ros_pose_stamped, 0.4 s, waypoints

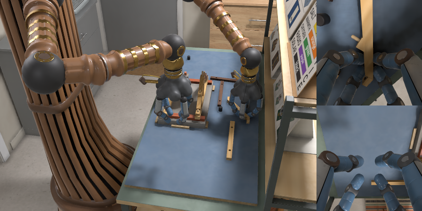R 545 -340 221, 0 0 -100, 71 71 0, 36, tips 0 -28 179, 28 0 179, 0 28 179, -28 0 179. L 799 -50 32, 0 0 -100, 17 99 0, 22, tips 0 21 178, 21 -2 178, 2 -21 178, -20 2 178. Base. Camera 758 -1334 1052, -21 76 -61, 97 22 -5
right_pose: {position: {x: 0.5454, y: -0.3403, z: 0.2210}, orientation: {x: -0.382, y: -0.924, z: -0.002, w: 0.002}}
right_gripper: {position: 0.0363}
right_thumb: {thumb_x: 0.0000, thumb_y: -0.0279, thumb_z: 0.1786}
right_index: {index_x: 0.0280, index_y: 0.0004, index_z: 0.1791}
right_middle: {middle_x: 0.0000, middle_y: 0.0280, middle_z: 0.1788}
right_ring: {ring_x: -0.0280, ring_y: 0.0001, ring_z: 0.1788}
left_pose: {position: {x: 0.7985, y: -0.0502, z: 0.0325}, orientation: {x: -0.085, y: -0.996, z: -0.002, w: 0.000}}
left_gripper: {position: 0.0215}
left_thumb: {thumb_x: 0.0000, thumb_y: 0.0206, thumb_z: 0.1781}
left_index: {index_x: 0.0211, index_y: -0.0024, index_z: 0.1782}
left_middle: {middle_x: 0.0022, middle_y: -0.0206, middle_z: 0.1778}
left_ring: {ring_x: -0.0199, ring_y: 0.0019, ring_z: 0.1780}
base: {forward: 0.0000, left: 0.0000, turn_left: 0.000}

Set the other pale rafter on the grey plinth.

right_pose: {position: {x: 0.5474, y: -0.2977, z: 0.2433}, orientation: {x: -0.399, y: -0.914, z: -0.069, w: 0.028}}
right_gripper: {position: 0.0422}
right_thumb: {thumb_x: 0.0000, thumb_y: -0.0309, thumb_z: 0.1786}
right_index: {index_x: 0.0310, index_y: 0.0004, index_z: 0.1791}
right_middle: {middle_x: 0.0000, middle_y: 0.0310, middle_z: 0.1788}
right_ring: {ring_x: -0.0310, ring_y: 0.0001, ring_z: 0.1788}
left_pose: {position: {x: 0.7964, y: -0.0505, z: 0.0854}, orientation: {x: -0.088, y: -0.996, z: -0.001, w: -0.003}}
left_gripper: {position: 0.0067}
left_thumb: {thumb_x: 0.0000, thumb_y: 0.0155, thumb_z: 0.1757}
left_index: {index_x: 0.0132, index_y: 0.0032, index_z: 0.1742}
left_middle: {middle_x: -0.0013, middle_y: -0.0141, middle_z: 0.1748}
left_ring: {ring_x: -0.0139, ring_y: -0.0026, ring_z: 0.1750}
base: {forward: 0.0002, left: 0.0002, turn_left: 0.000}
